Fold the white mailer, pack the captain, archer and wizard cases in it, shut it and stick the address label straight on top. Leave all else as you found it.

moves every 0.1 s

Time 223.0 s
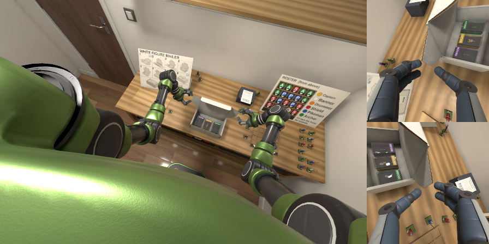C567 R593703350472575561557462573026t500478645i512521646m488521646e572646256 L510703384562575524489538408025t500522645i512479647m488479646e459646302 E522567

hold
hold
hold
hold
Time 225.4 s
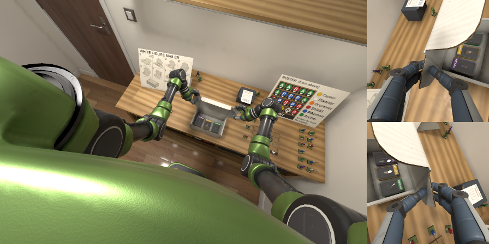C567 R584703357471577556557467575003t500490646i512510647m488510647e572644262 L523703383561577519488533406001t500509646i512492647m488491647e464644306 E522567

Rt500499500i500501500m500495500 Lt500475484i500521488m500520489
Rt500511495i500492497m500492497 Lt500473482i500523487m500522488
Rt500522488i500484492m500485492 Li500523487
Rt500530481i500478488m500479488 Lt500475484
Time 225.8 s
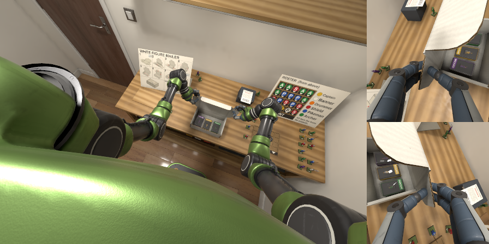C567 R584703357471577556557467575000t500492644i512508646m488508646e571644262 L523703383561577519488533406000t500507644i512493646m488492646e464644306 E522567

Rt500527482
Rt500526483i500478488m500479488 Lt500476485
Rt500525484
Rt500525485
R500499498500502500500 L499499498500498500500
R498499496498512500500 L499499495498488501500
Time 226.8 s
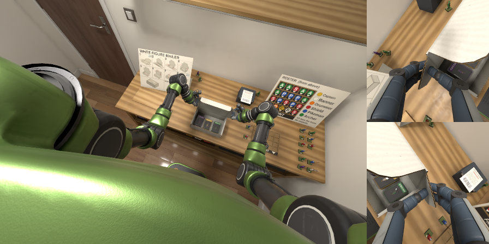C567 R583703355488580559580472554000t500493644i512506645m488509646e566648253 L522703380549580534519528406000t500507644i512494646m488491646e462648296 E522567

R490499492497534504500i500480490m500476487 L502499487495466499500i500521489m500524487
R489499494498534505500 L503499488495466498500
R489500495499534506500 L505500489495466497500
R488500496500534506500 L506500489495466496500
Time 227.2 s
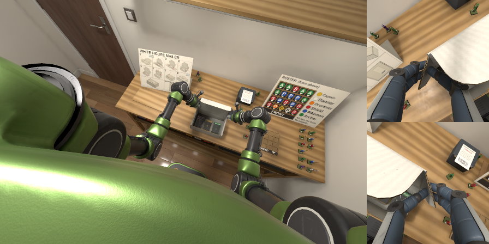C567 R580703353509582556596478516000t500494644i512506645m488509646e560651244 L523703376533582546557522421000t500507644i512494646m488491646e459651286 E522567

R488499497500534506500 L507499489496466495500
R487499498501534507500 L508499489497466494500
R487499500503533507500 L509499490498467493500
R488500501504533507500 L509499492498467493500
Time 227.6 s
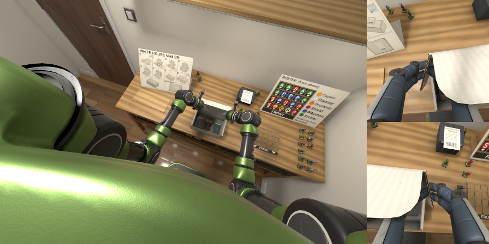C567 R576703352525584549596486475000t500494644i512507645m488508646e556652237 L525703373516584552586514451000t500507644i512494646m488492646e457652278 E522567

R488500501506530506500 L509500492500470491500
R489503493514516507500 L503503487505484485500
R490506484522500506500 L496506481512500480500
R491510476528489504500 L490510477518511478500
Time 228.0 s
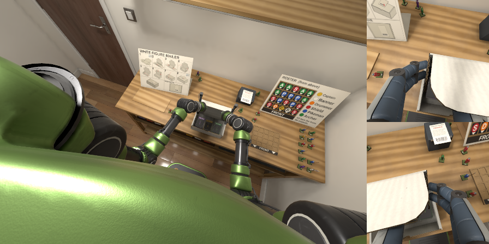C567 R573704350529579554588500452000t500493644i512507646m488506645e554653227 L526704369517579559596500472000t500507644i512493646m488493645e452653269 E522567

R491513474530485501500 L488513476520515478500
R492515475530487497500i500479489m500480489 L489516477523513481500m500521489
R492518478530491493500 L491519478526509484500
R491522479529494489500 L491523479528506488500
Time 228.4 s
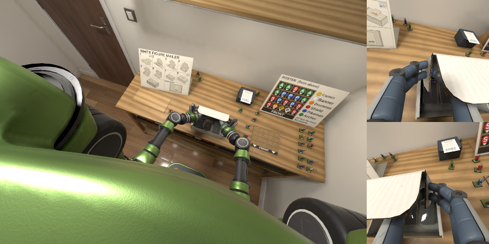C567 R570709343520554582594513468000t500492644i512507645m488506645e550652215 L523708363543553573589487456000t500507644i512494645m488494644e446652258 E522567

R491525480529496487500 L491527480529504490500
R492527482527497486500 L492530482529503491500m500520490
R494528485525497487500 L494531485527502491500
R495528488522497488500 L495531488524502493500
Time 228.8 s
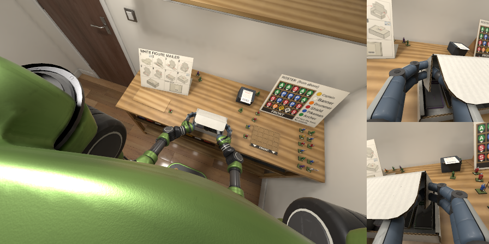C567 R568717337523521595597507475000t500492644i512507645m488506645e550652217 L520716356551520584586493449000t500508644i512494645m488494644e447652260 E522567

R496527491519497490500 L496530492520502494500
R497522494515498491500t500518490i500486494m500487494 L497526495516502496500t500482491i500514494m500513494
R498512497509499494500t500504498i500497499m500497499 L499516497510501498500t500496498i500503499m500503499
R499504499504499497500t500499500i500501501m500501500 Lt500501500i500499501m500499500
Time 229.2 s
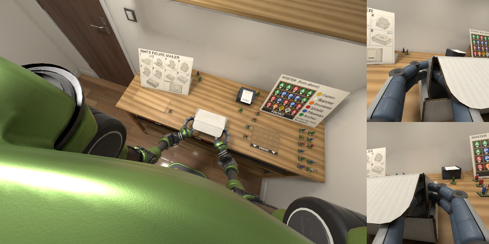C567 R567725333523499597597501477000t500492645i512507645m488506645e555653232 L518724353553498585585499447000t500508645i512494645m488493645e454653274 E522567

R498500500t500498500i500503501m500502500 L501503499t500502500i500497501m500498500
Rt500497499i500503500m500503499 Lt500503499i500497500m500497499
Rt500494500i500505500m500504499 Lt500505500i500494500m500495500
Rt500490500i500511500m500510500 Lt500510500i500489500m500489500
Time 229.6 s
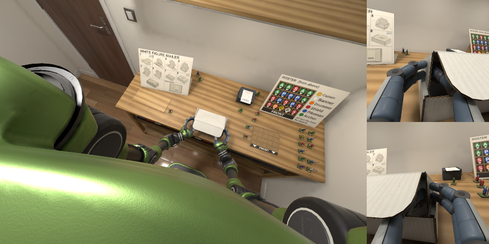C567 R567725333522498598598501478006t500488644i512512645m488511646e556652233 L519725353553498585585499447005t500512644i512490646m488489645e454652275 E522567

Rt500491501i500512501m500511501 Lt500509501i500489500m500489501
Ri500507501m500511501 Li500493501m500493502
R500499499i500502501m500504501 Lm500498501
Rm500500501 Lm500500501
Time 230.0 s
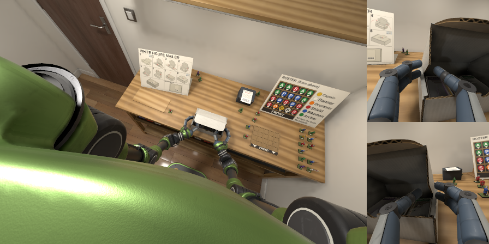C567 R566725333522498598598501478025t500480645i512521646m488522646e556652233 L519725353553498585585499447023t500520645i512480646m488480647e454652275 E522567

Rt500499500m500498500
hold
hold
R499499497 L498499497
R497496489 L494496490
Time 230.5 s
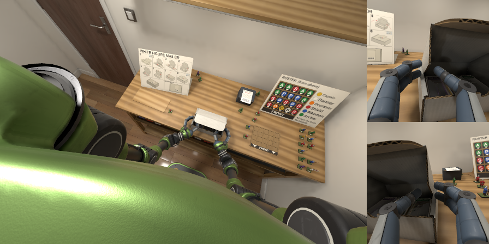C567 R566725333522498598598501478024t500479645i512520647m488520646e556652233 L519725353553498585585499447023t500520645i512480647m488480647e454652275 E522567

R495494479 L488494482
R493491468 L483491472
R492489462t500494500i500506500m500506500 L477489472i500501500m500501500
R492489460501498500500t500489500i500511500m500511500 L471488485
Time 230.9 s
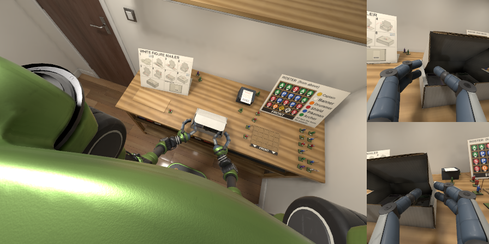C567 R564723323522499598598501478026t500478645i512521647m488521646e551652220 L513723345553499585585499447023t500520645i512480647m488480647e449652262 E522567

R492489465501493499500i500510500m500510500 L468487504499501499500
R493488474501483499500 L472486521495505500500
R494487482501474498500 L477486531491510500500
R493485487499467496500 L485486540486514502500
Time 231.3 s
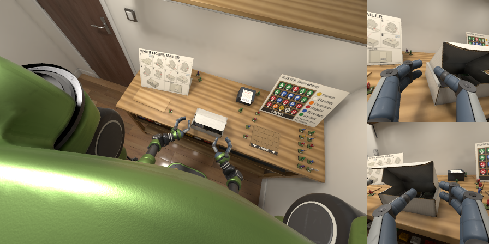C567 R561718313504497600600499496045t500468645i512530647m488531647e544651216 L503718350558503581581496442022t500520645i512481647m488481647e451652259 E522567

R491480491495461493500 L494485548481517504500
R490475494491458489500 L503483554477518508500
R489471497488458484500 L508482557476517511500
R487469501486462477500 L514483556476515514500
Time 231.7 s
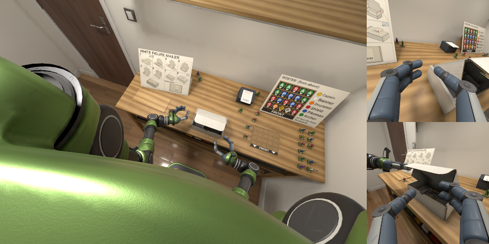C567 R556710310457509590589490544046t500468645i512531647m488531647e546652220 L503713368573527563568485428022t500520645i512481647m488481647e452653273 E522567

R484467506485469470500 L523486552477513516500
R482468512485476463500 L535491543478510518500
R482470519486482459500 L546497529479507520500
R483474524487488457500 L554502516481504522500
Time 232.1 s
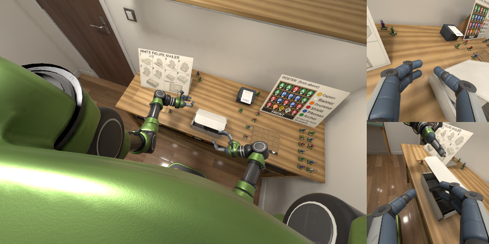C567 R550700313442548566560470574046t500468645i512531647m488531647e548652217 L515710383571558541562478424022t500520645i512481647m488481647e455649294 E522567

R485479530488493456500 L559506508483501524500
R486484532489499456500 L561509503485497525500
R486487534492506456500 L560512498487494525500
R486489533496513457500 L557516491489492523500
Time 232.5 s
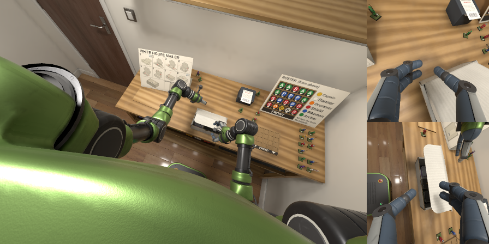C567 R545695324477581554536455582046t500468645i512531647m488531647e553653223 L536714386548583528569484429022t500520645i512481647m488481647e466644306 E522567

R486490532502518460500 L551521483492491519500
R487490530506518469500 L541524477495492514500
R488491528505511482500 L530522476
R492493522 L518516481
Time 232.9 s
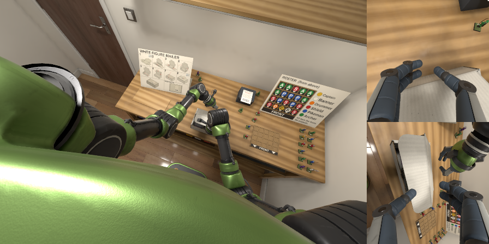C567 R542692336522579557530439573046t500468645i512531647m488531647e552652234 L551723379528593524577493437022t500520645i512481647m488481647e478640309 E522567

R496496513501501499500 L509508489
hold
hold
hold
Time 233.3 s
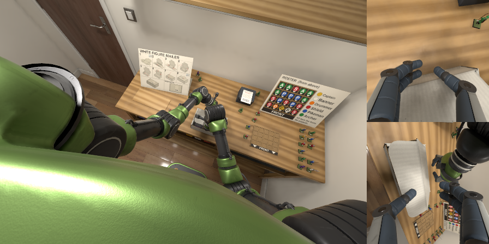C567 R541691340523579557530438573046t500468645i512531647m488531647e551652237 L554725376528593525578493437022t500520645i512481647m488481647e479640308 E522567

hold
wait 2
R499499499 L499499499
L499498499
R499499498
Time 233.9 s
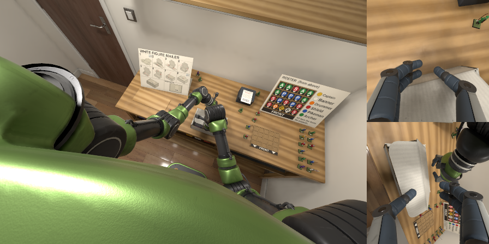C567 R541691339523579557530438573046t500468645i512531647m488531647e551652237 L554725376528593525578493437022t500520645i512481647m488481647e479640308 E522567

hold
hold
hold
R501504498 L500505494500499500500
R501509496 L499510489
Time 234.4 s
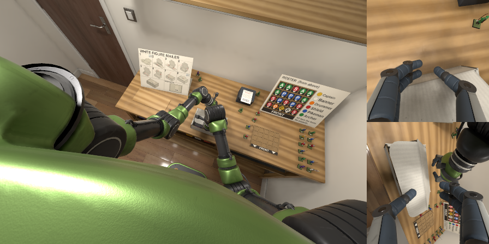C567 R541691339523579557530438573046t500468645i512531647m488531647e552652237 L554725376528593525578493438022t500520645i512481647m488481647e479640308 E522567

R502513494 L498511487
R502514493 L497508489500499500500
R501520493500499500500
R499527494 L499501496
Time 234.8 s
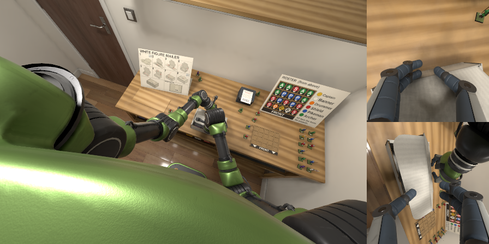C567 R542697338523579557530438573046t500468645i512531647m488531647e552652235 L553729372528593525579493439022t500520645i512481647m488481647e478641306 E522567

R499529497500499500500
R500527499500499500500
R501525503
R502525505
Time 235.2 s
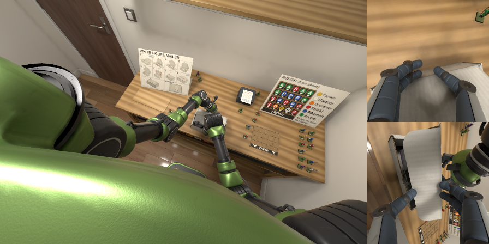C567 R542707337523579557529438573045t500468645i512531647m488531646e552652234 L553729372528593525579493439022t500520645i512481647m488481647e478641305 E522567

R503523507 Lt500500501
R505524509i500502501
R506523513i500505502m500504502 Lt500501501
R506523514i500503503m500503503 Lm500504498
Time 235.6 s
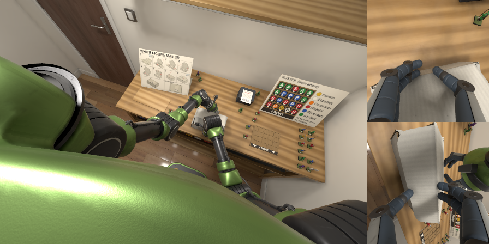C567 R543714340523578558529437573050t500462646i512529646m488529646e553652237 L554728374528592526579493439022t500518645i512481647m488478648e479641308 E522567

R503517509t500511498i500492499m500492499 Lt500503500m500505498
R500512500t500517496i500486497m500487497
R498509495t500511498i500491499m500491499 Lm500504498
R497508493t500504499i500498500m500498500
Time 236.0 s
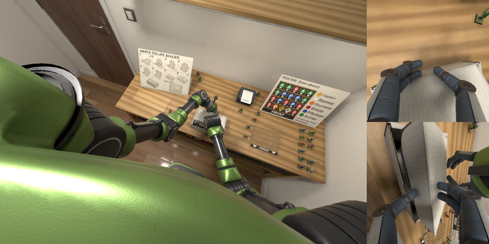C567 R543720341523579557529438573036t500472644i512525645m488525645e552652237 L553729372528593525579493439022t500520645i512481647m488481646e478641305 E522567

R497506493t500499501 Lt500502501
R498505495499500500500
R497505492496500501500t500503500i500496500m500496500 Lm500503500
R495506488493500503500t500503500i500497500m500497500
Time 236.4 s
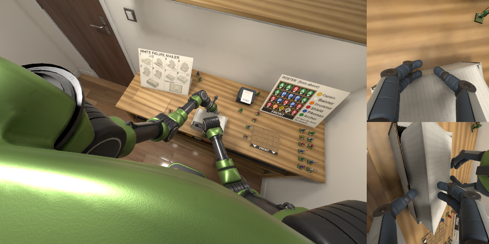C567 R542722339522580556529440574040t500470645i512527646m488527646e552652237 L553729372528593525579493439022t500521646i512481647m488482646e478641306 E522567

R495508487491500504500t500502500i500497500m500498500 Lm500502500
R496510489490500504500t500500501i500498500 Lt500499500m500499500
R497512491490500504500t500499500i500499500m500499500 Lm500498501
R497513493491500503500t500496500i500505500m500505500
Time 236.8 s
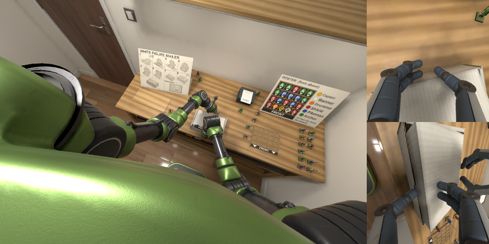C567 R541725335518587547532450580038t500471645i512527647m488526646e551652240 L553729372528593525579493439022t500521646i512481647m488483646e478641305 E522567

R498514494493500502500t500497500i500506500m500506500 Lm500498501
R498513496m500505500 Lm500499500
R499510498498500501500i500503500m500504500
L499498500
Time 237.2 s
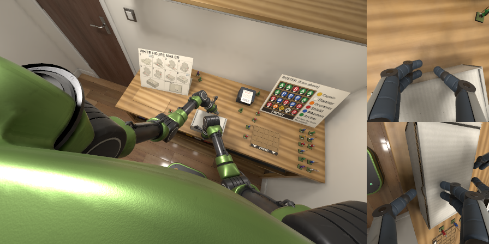C567 R540730333517590541533456583047t500468645i512533646m488532646e551651242 L553729372528593525579493439022t500520646i512481647m488481647e478641305 E522567

R500494498 L500490502
R500483496t500504500i500497500m500497500 L500480504t500503500i500496500m500496500
R502472493502500499500t500512500i500489500m500489500 L496469504500498501500t500506500i500494500m500494500
R506467489505500498500i500488500m500489500 L488464500500496501500
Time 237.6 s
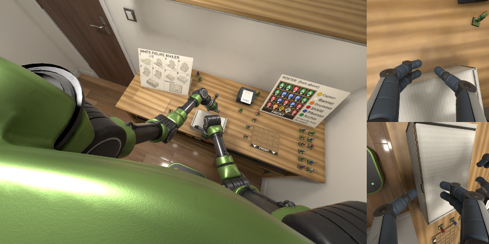C567 R540726332516590541533456583041t500472645i512530647m488531646e551652240 L553723373527593525579493439027t500523646i512478647m488479647e476643303 E522567

R517465485507500497500t500505500i500488500m500488500 L474464494500493502500
R528466484509500497500t500504500i500495500m500495500 L460468489500492502500
R539472485510500496500i500496500m500496500 L450477484501491502500
R546478487510500496500t500504499 L445485482501491502500
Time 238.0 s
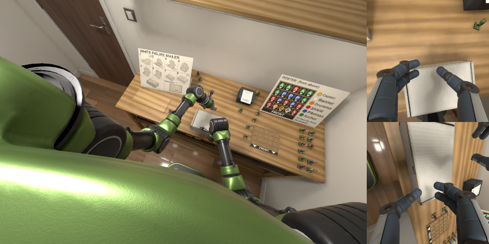C567 R549714328519584550531446578024t500480645i512520647m488521646e554653228 L540712371523593528584495447034t500526646i512475647m488475647e466649293 E522567

R550483488509500496500t500510497i500492498m500493498 L443491481500491503500
R551485489509500496500t500502500i500498500m500499500 L443492481500491503500
R551487489509500495500t500507498i500494498m500494498 L443492481500491503500
R550487489510501495500t500495502i500503501m500501501 L444492481501491503500
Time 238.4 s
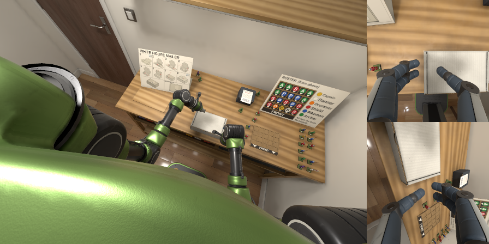C567 R568708324522577559528437572014t500485644i512516646m488517646e553652217 L520708364517594530590498456034t500526646i512475647m488475647e456652278 E522567

R543489490508501496500m500501501 L452494483501493502500
R532491492506501497500 L464495487500495502500
R518494496504500498500 L479497492500497501500
R508498498
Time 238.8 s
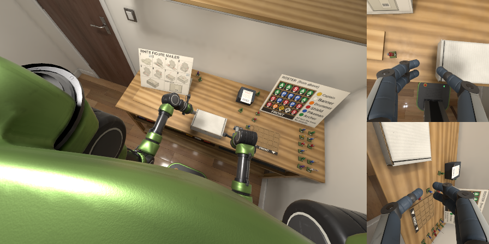C567 R581704322525571566526430566019t500481646i512518646m488517646e550651213 L506706360513594532593499463034t500526646i512475647m488475647e451653269 E522567

hold
hold
hold
R502493495500500504500
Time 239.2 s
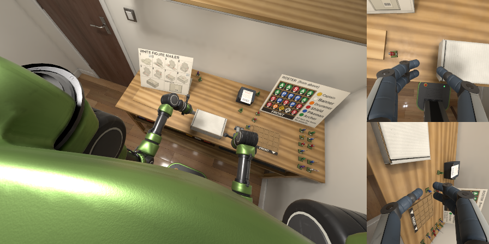C567 R581704321525571566526429566020t500481646i512518647m488517646e550651212 L505706360513594532593500463034t500526646i512475647m488475647e451653267 E522567

R504487492499498508500
R506485491500498510500
R505487492501498510500
R502491495
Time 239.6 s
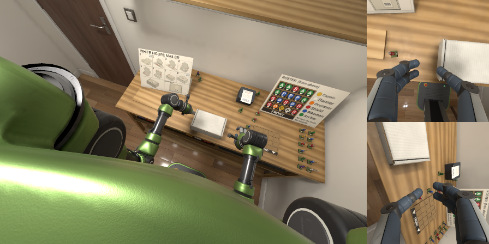C567 R583700319516573566532432566020t500481646i512518647m488517646e548651213 L505706360513594532593500463034t500526646i512475647m488475647e451653268 E522567

R500495498500499503500
R500498499
hold
hold
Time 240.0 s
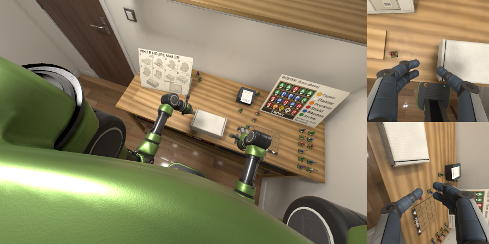C567 R583699318514573566533433567020t500481646i512518647m488517646e548651213 L505706360513594532593500463034t500526646i512475647m488475647e451653268 E522567

R499500499 B501500501
B508504511
B520510526
B530514537
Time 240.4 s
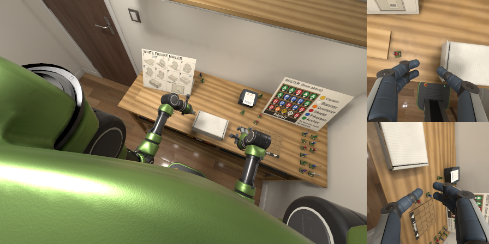C566 R582699320514573567533433566020t500481646i512518647m488517646e547652217 L505705362513594533593500463034t500526646i512475647m488475647e450653271 E522567

B530514538
B521510527
hold
hold
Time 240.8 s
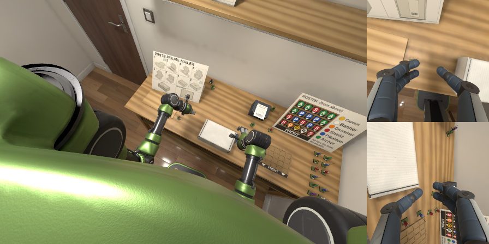C567 R583700316514574566533434568020t500481646i512518647m488518647e548651207 L505708357513594531593499463034t500526646i512475647m488475647e451652262 E522567

hold
hold
hold
hold
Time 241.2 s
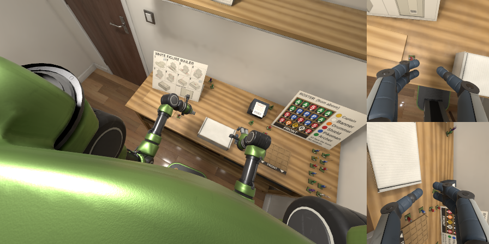C566 R583699320514573567533433566020t500481646i512518647m488518647e548651217 L505706361513594533593500463034t500526646i512475647m488475647e451653271 E522567

hold
hold
hold
hold
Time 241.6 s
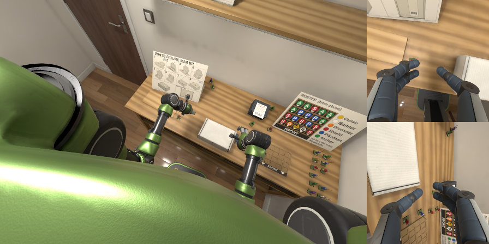C567 R583699318514574566533433567020t500481646i512518647m488518647e548651212 L505707359513594532593500463034t500526646i512475647m488475647e451653266 E522567

hold
hold
R500502501 L500502501
R500508501e500508501 L500508501e500507501
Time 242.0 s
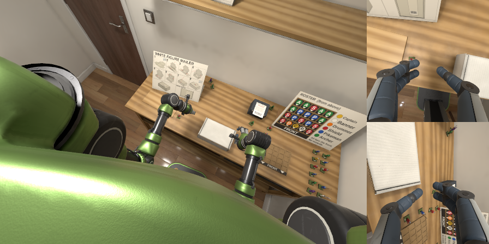C567 R583699319514573567533433567020t500481646i512518647m488518647e548651214 L505706360513594532593500463034t500526646i512475647m488475647e451653268 E522567

R499516500e500516500 L499516500e500516500
R499523499e500523500 L499524499e500523500
R499526498e500525500 L499526498e500525500
R500525498e500525500 L500525498e500525500
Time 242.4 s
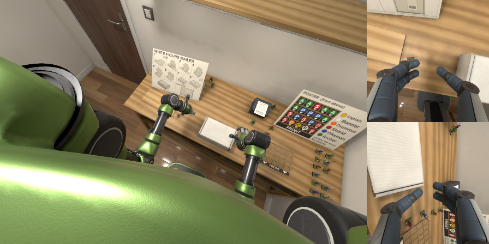C567 R583700318514573566533433567020t500481646i512518647m488518647e548651213 L505707360513594532593500463034t500526646i512475647m488475647e451653268 E522567

R500519499e500523501 L500519499e500523500
R500510499e500515501 Le500515501
hold
hold
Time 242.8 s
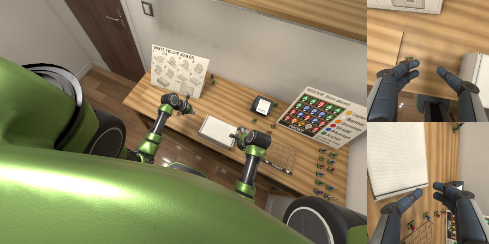C567 R583699318514573566533433567020t500481646i512518647m488518647e548651213 L505706360513594532593500463034t500526646i512475647m488475647e451653268 E522567

hold
hold
hold
R511504509500503499500 L500500499
